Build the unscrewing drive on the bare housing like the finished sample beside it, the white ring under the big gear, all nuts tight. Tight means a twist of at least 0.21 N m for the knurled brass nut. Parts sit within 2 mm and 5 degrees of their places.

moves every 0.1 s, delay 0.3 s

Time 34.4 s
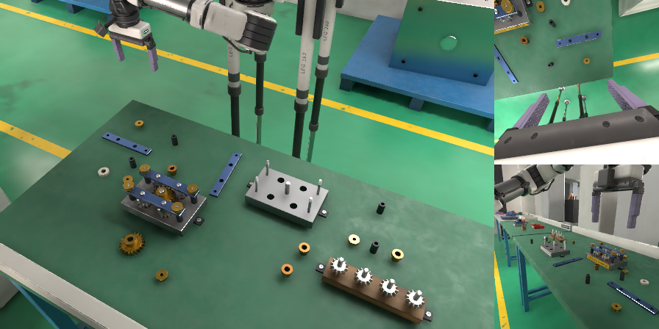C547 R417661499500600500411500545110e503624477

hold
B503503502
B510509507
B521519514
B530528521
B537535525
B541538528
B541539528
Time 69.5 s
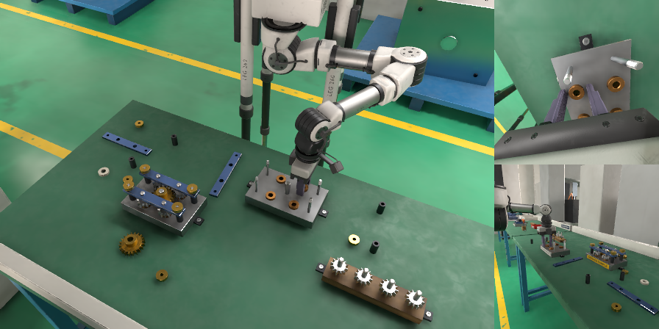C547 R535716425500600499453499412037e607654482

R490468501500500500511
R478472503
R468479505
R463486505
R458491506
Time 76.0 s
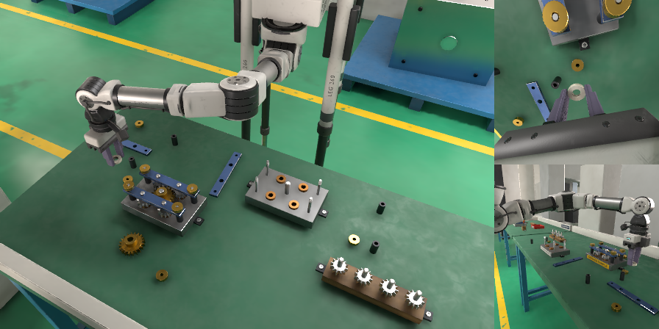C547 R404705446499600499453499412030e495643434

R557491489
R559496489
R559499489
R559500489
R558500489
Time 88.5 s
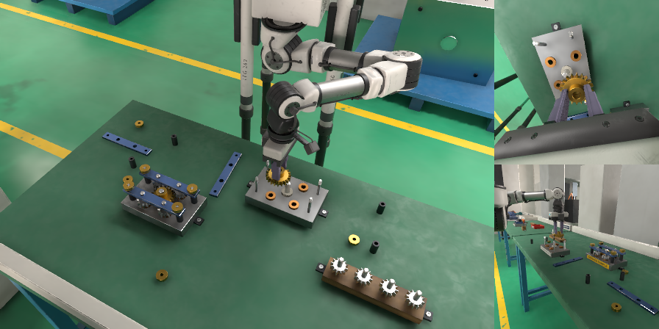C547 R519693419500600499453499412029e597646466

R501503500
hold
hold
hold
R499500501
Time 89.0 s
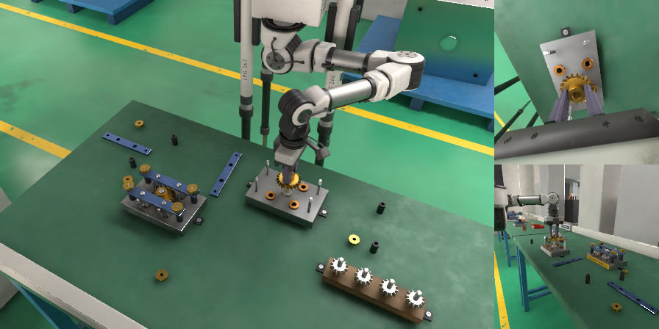C547 R524699421500600499453500412029e600649470

R499501501
R499504501
R500506500
R500509501
R500511501
R500514500
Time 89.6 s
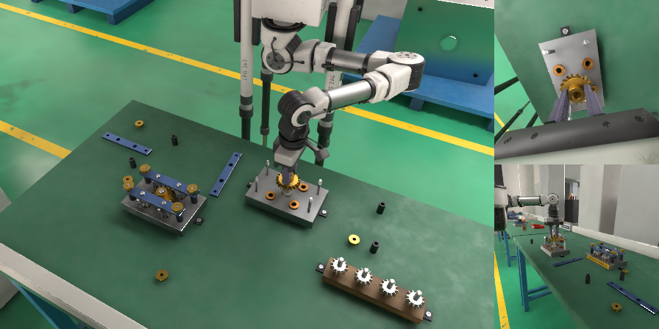C547 R524700421500600499453499412029e600650470

R500515500
R500513500
R500509500
hold
hold
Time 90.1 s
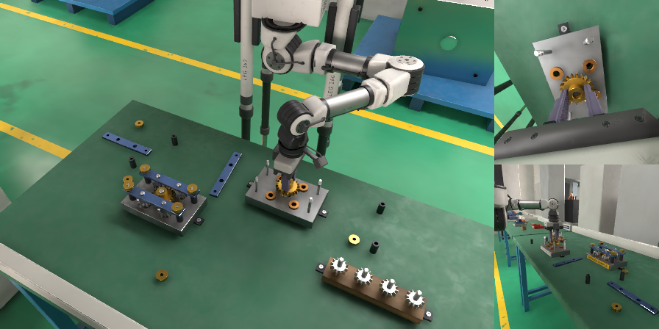C547 R524708421500600499453499412029e601653470

R500500500
hold
hold
R500501500500500500510
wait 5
R500494500
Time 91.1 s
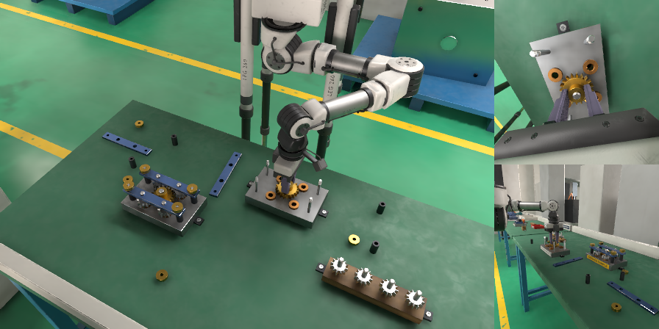C547 R524709422500600499453499412029e601654470

R500485500
R502476495500500500489
R506472487
R511474475
R517480462
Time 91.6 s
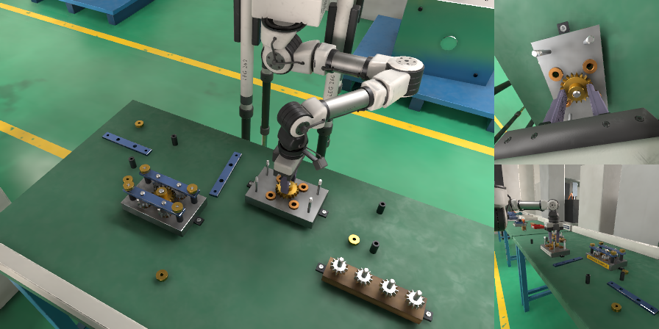C547 R524707421500600499453499412039e601653470

R519488456
R519493457
R518497460
R518500461
R519502459
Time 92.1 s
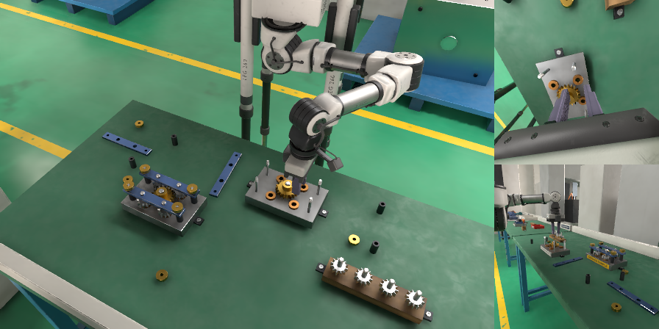C547 R529696410500600500453500412028e598649467

R520503455
R521504451
R522504450
R521505453
R518507459
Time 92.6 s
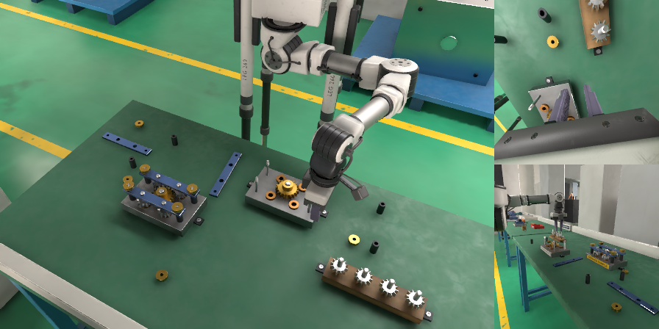C547 R538695389500600500453500412028e592649459

R514509469
R509510481
R504509491
hold
R500501499
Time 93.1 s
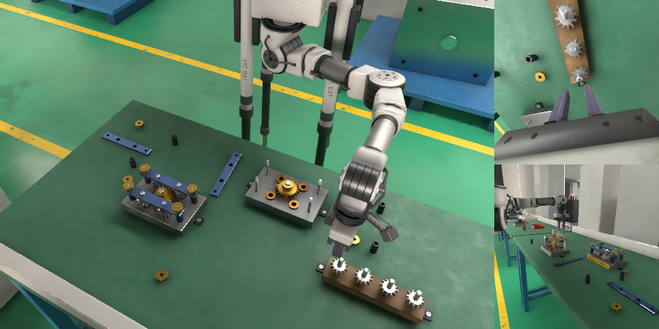C547 R548698365500600500453500412028e582651449

hold
hold
R500506500
R500512500
R500516501
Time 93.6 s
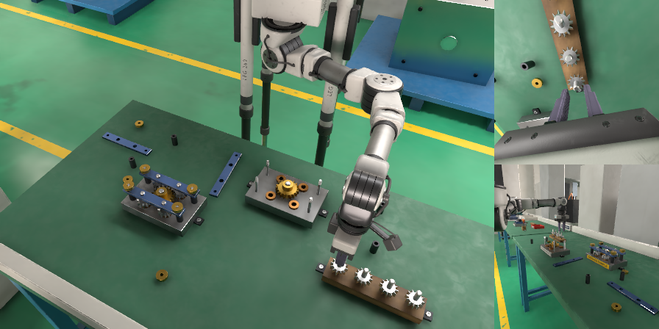C547 R550701362500600500453500412028e581652447

R500515501
R500513500
R500509500
hold
hold
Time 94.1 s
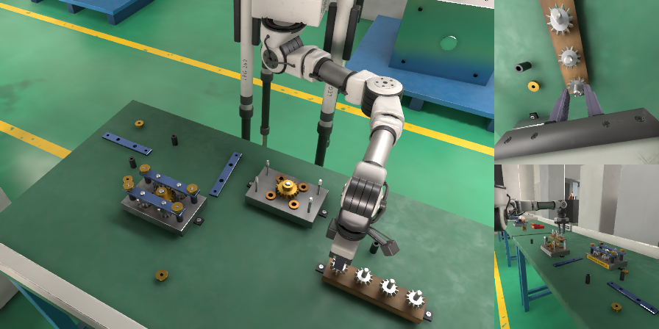C547 R550707363500600500453500412028e582654448

hold
R500500500500500500479
hold
hold
hold
hold
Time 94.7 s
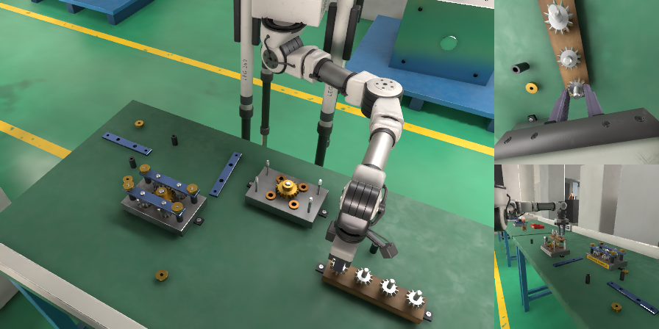C547 R550708363500600499453500412028e582656448

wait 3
R500488500
R500476500
R498465501
R495464506
R486470519500499500500
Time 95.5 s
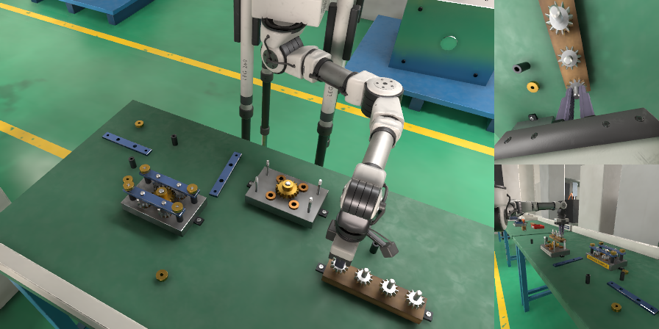C547 R550706362500600500453500412011e582655448

R478480533500498500500
R471490544501497500500
R467496548501496500500
R465499550501496501500
R465499550500497501500e513501514
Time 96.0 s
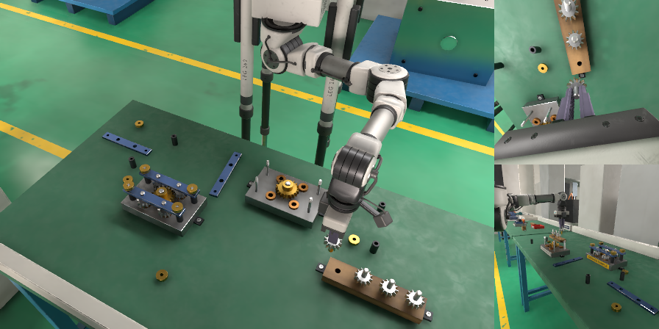C547 R545692370500600499454499411011e584647451

R466499550500497501500
R466499550501497500500
R466499549501496500500
R467499547501496500500
R472503540
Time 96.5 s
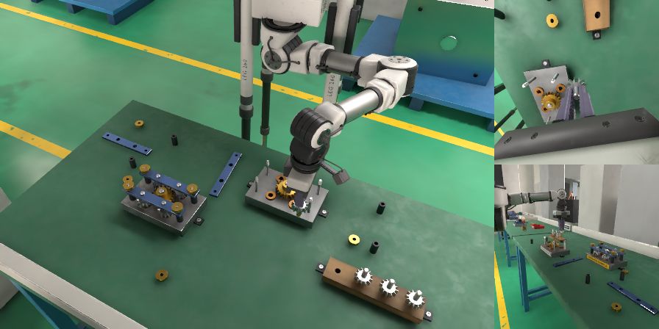C547 R528691394500600499459499409011e591646459

R478508531501498501500
R487514519
R494518509
R498516503500500500500
R499510500
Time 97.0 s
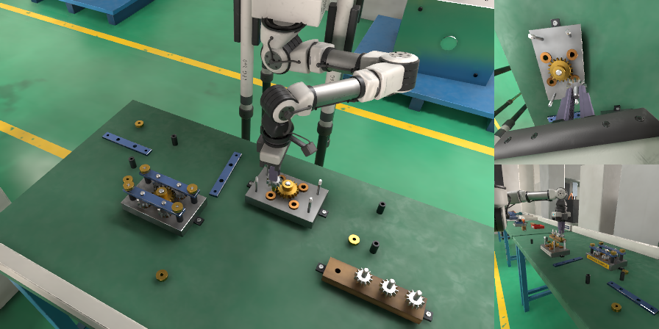C547 R514692416500600500464500407011e592644461

R500504500
hold
R500500500
hold
hold
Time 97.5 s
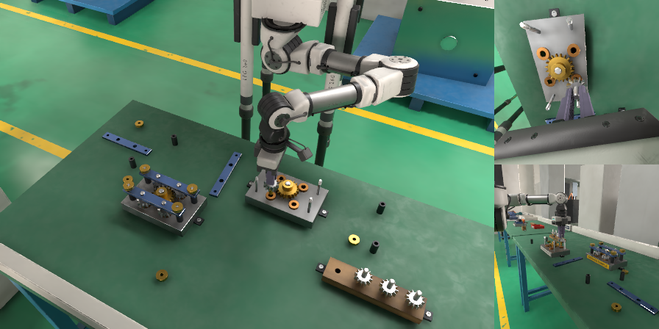C547 R512699418500600500465500406011e593647460

R500501500
R500503500
R500505500
R500506500
R500509500
R500512501
R500511501
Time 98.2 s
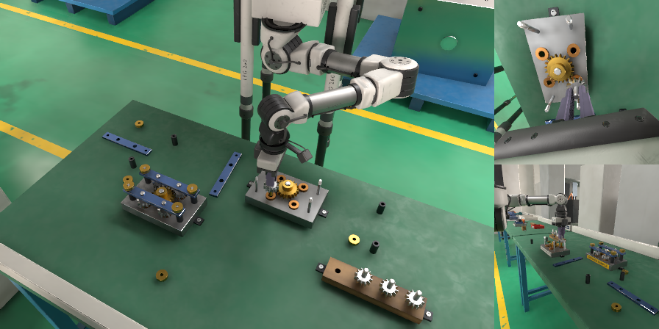C547 R512700418500600500465500406011e593647460

R500509500
R500509500
R500511500
R500508500
hold
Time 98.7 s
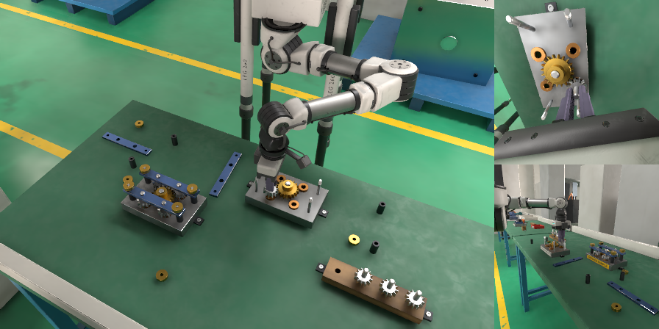C547 R512705418500600500465500406011e593650460

hold
R500501500500500500510
hold
hold
hold
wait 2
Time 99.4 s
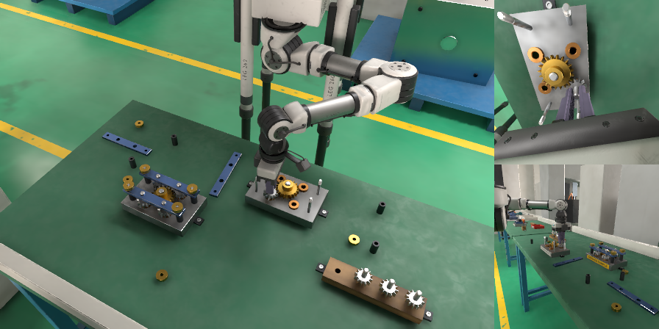C547 R512708418500600500465500406011e593651460

R500494500
R500484500
R502476497
R505472493
R512478486500501500507
R519489477
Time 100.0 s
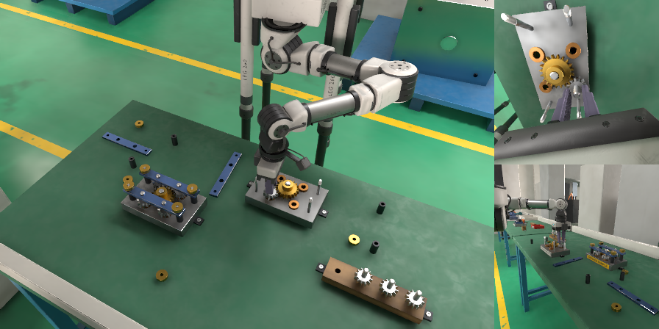C547 R512705418500600500465500406021e593650460

R526497468500502500500
R532500461500502500500
R536501457500503500500
R537501455500503500500
R537501455500503499500
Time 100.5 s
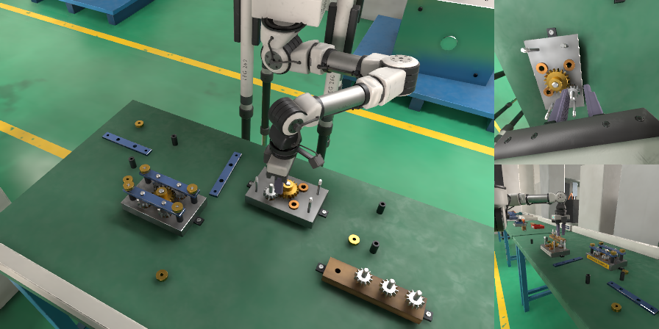C547 R519697409500600500463500407028e594647461

R536501455499503499500
R536501455
R537501455499502500500
R537500455499503500500
R536500455499503499500
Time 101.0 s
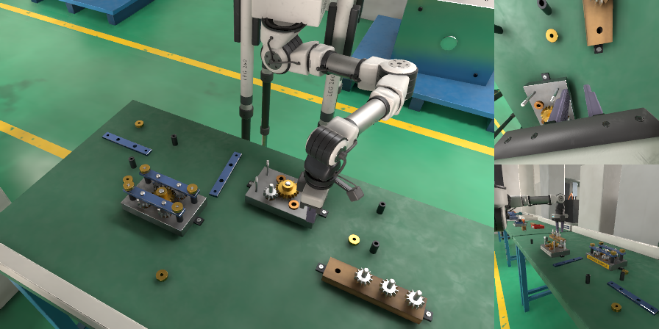C547 R537697387500600501459500409028e592649459

R534501457499503499500
R530503462
R523506471500502499500
R514509481
R507508490
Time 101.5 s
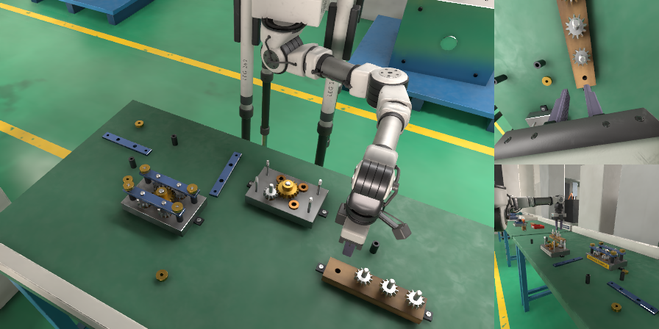C547 R555697364500600500455500411028e583650450

R503505496499500500500
R500501499
hold
hold
hold
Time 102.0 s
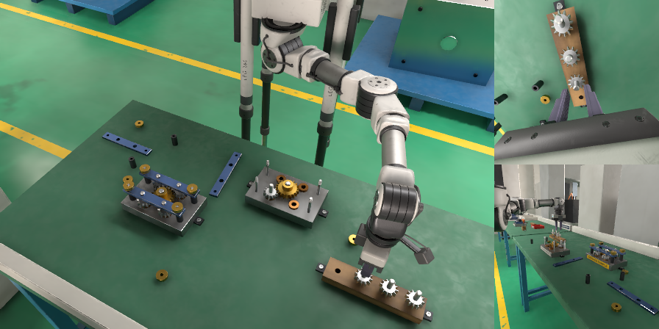C547 R562701355500600500453500412028e577652444

hold
R500506500
R500512501
R500516501
R500515500
R501512500
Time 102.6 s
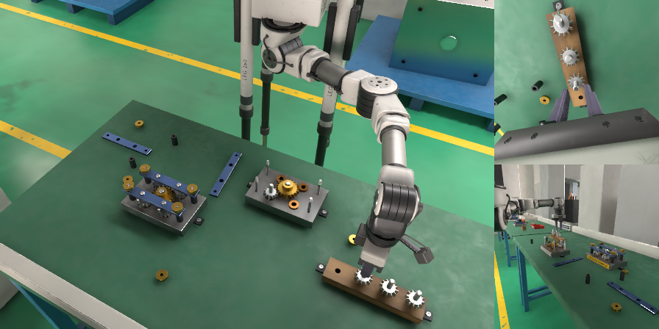C547 R562701355500600500453500412028e577652445

R500508500
R500504500
hold
hold
R500500500500500500478
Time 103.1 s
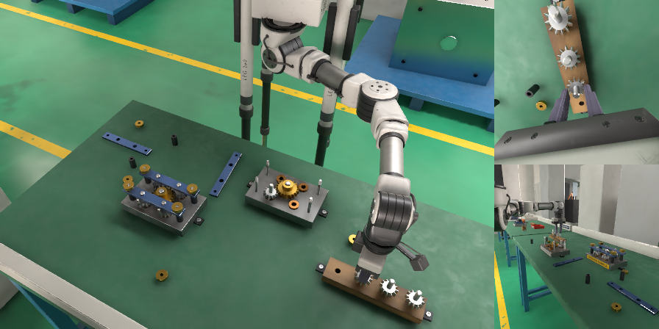C547 R562708356500600500453500412028e578655445

hold
hold
hold
hold
hold
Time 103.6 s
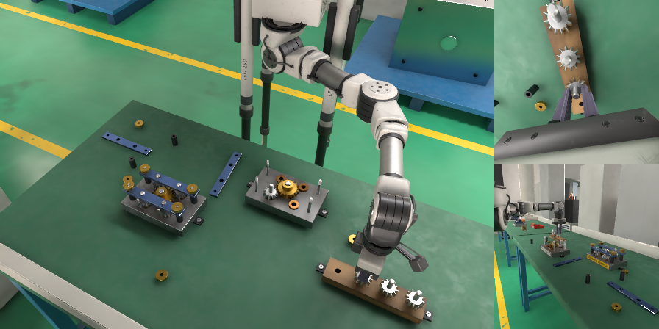C547 R562708356500600500453500412013e578656445

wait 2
R500488500
R500476501
R499464502
R496462507
R487465519500499500500
R478474533500498500500
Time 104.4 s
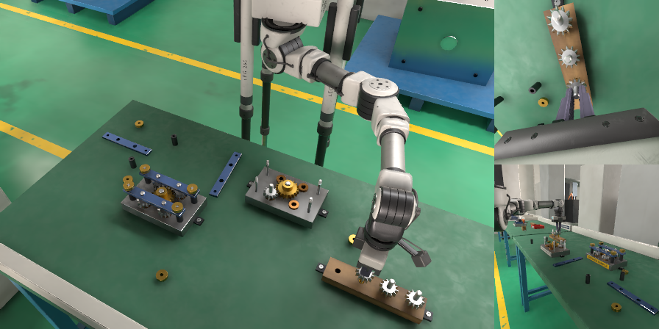C547 R562704356500600500453500412011e578653445

R471482543500498500500
R469486548500498500500
R468488549501498501500e521496523
R467489549501498501500
R467489549501498501500
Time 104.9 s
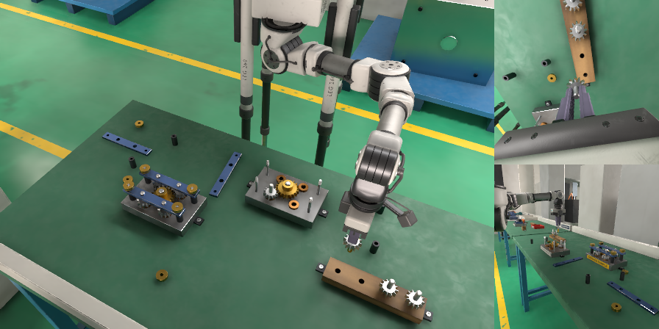C547 R555689367501600499455499411011e585645452

R468489548501497500500
R472491542
R476495536500498500500
R480506530
R482516526500499501500
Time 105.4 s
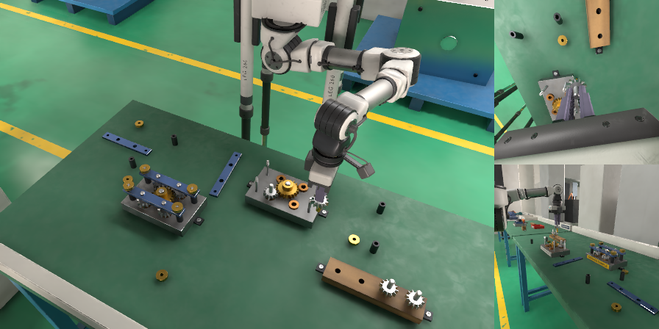C547 R538683394501600499459500409011e593642463

R485526521501499501500
R489529517
R493528511
R496523505
R498516502
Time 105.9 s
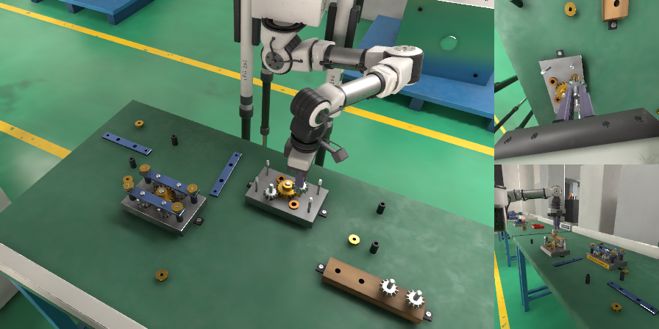C547 R529690408500600499461500408011e597643467

R500510500
hold
R500501500
hold
hold
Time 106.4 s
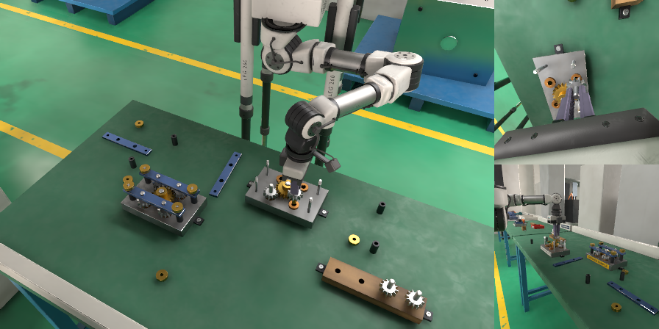C547 R527699410500600500461500408011e598648467

hold
R500500500
R500501500
R500504501
R500506501
R500509500
R500511500
R500511500
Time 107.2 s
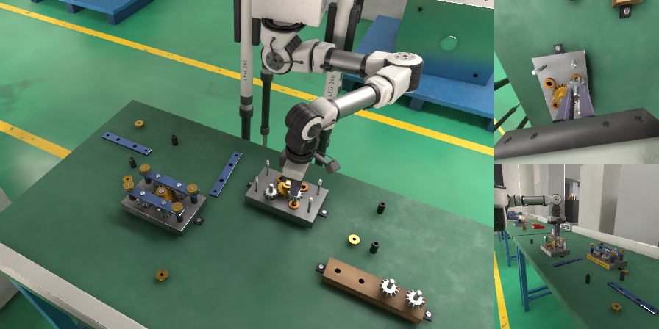C547 R527700410500600500461500408011e598649467

R500509500
R500510500
R500511500
R500508500
hold
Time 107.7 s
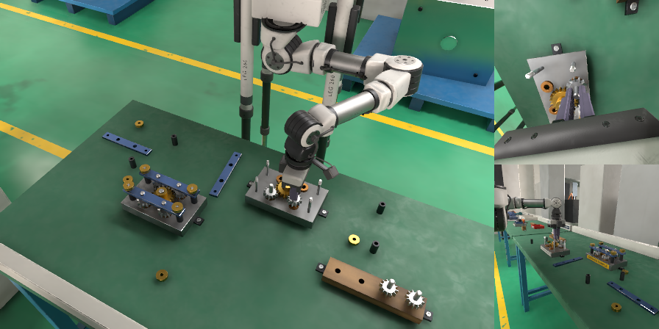C547 R527705410500600500461500408011e598651467

hold
R500501500500499500510
hold
hold
hold
hold
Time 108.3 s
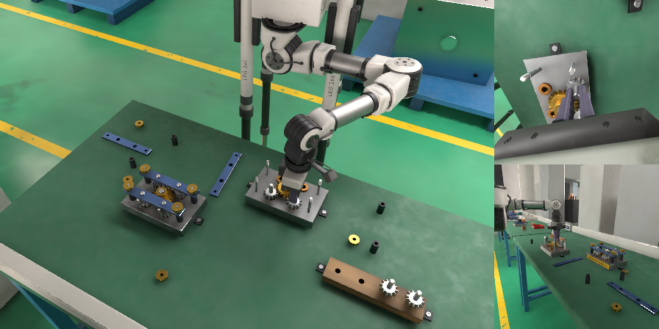C547 R527708410500600499461499408011e599652467

hold
R500494500
R500485500
R503475500
R507470500500501500500
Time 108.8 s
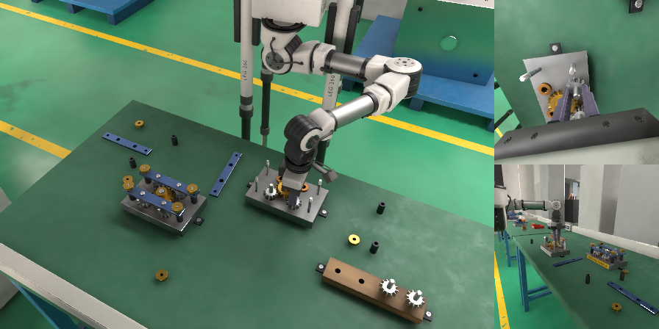C547 R527708410500600500462500408021e599653467

R517473500500501500513
R530483500500501500500
R539493500500501500500
R541500500500502500500
R542505500
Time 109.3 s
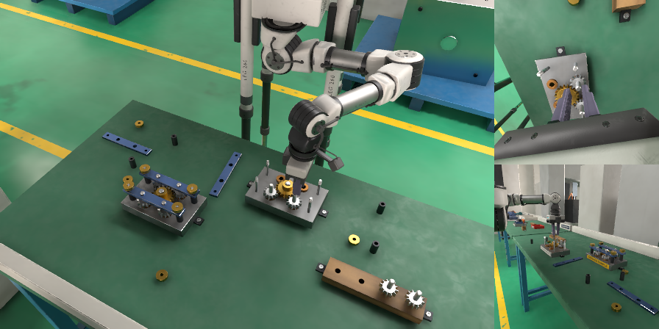C547 R530697410500600499461499408021e599647469

R547510501500502500500
R552514501501502500500
R554516500500503500500
R553517500
R552517501500502499500
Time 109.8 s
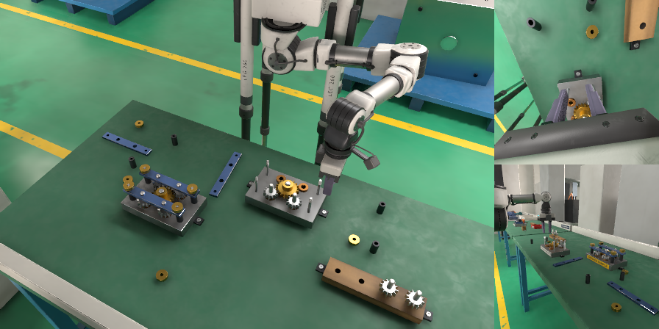C547 R549696410500600499459499409034e606650482

R548517501500502499500
R542517500500502499500
R532516500
R519514500500501500500
R509510500
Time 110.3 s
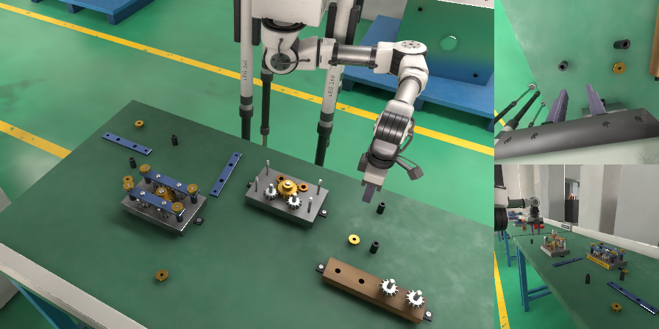C547 R578705410500600500454499411034e611656494

hold
hold
hold
hold
hold
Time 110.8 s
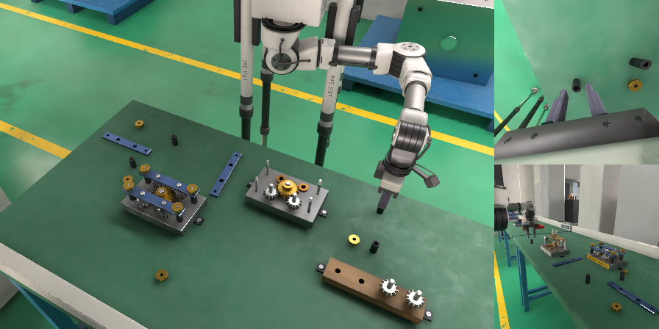C547 R587711410500600500453499412034e612659498

R500511500
R500520500
R500520500
R500511500
hold
R500501500
hold
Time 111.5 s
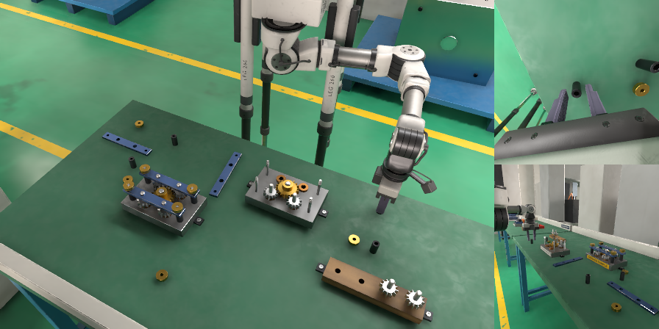C547 R587717410500600500453500412034e612662498

R500500500500500500476
hold
hold
hold
hold
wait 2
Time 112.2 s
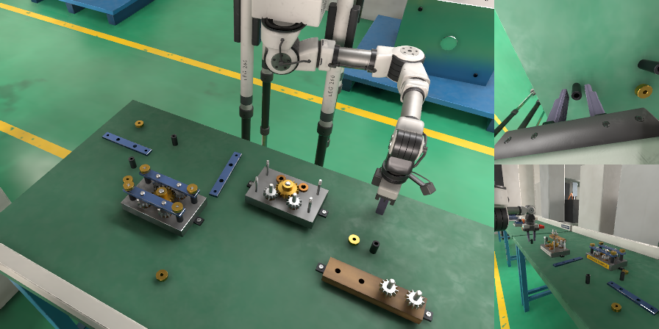C547 R587718410500600499453499412024e612662498

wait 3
R498489500
R494477502e500493500
R481468507
R467466512
R456468515
R451470517
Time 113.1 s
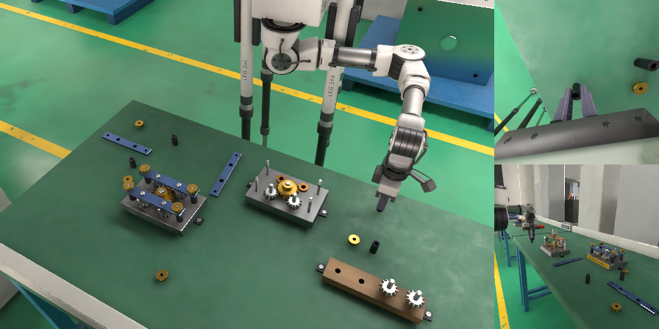C547 R586714410500600499453499412016e612661498

R449473518
R449474519
R448477519
R447481519
R445487519
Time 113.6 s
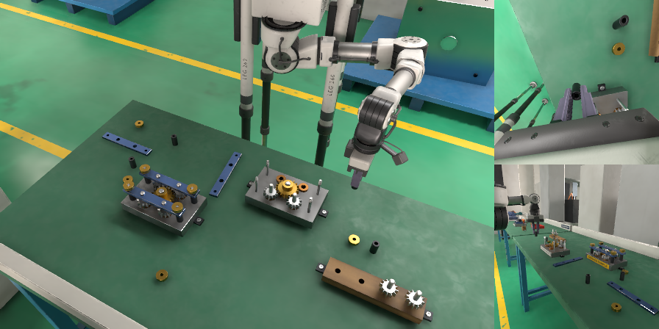C547 R568699417500600499453499412016e611652496

R443493520
R443497520
R444499520
R446500519
R451503518
